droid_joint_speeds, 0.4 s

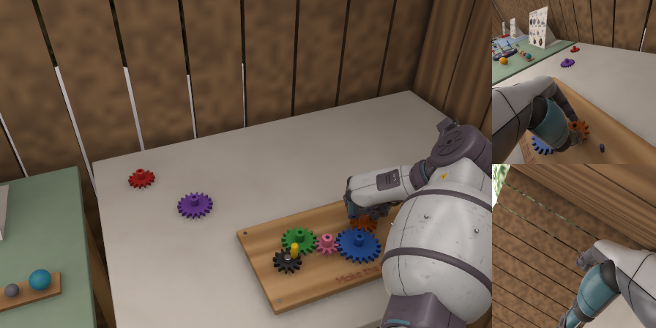R joints 7 15 -6 116 -108 27 -140, 623 -74 348, 30 95 10, 95 -30 6, 119, tips 21 -14 152, 30 130 154, 6 130 155. L joints 17 20 -34 108 -18 -103 110, 576 181 52, 29 -8 -95, -24 -97 1, 7, tips 21 -38 153, 24 -75 155, 9 -56 79. Torso joints 568. Camera 8 508 667, 78 -12 -62, -17 -98 -2

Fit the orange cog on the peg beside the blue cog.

[0.00, 0.00, 0.00, 0.00, 0.00, 0.00, 0.00, 0.00, 0.000, 0.000, 0.000, 0.000, 0.000, 0.000, 0.000, 0.000, 0.000, 0.01, 0.00, 0.01, 0.02, 0.00, -0.02, -0.01, 0.91, -0.001, 0.009, 0.001, -0.003, -0.009, 0.001, 0.000, 0.000, 0.000, 0.000]
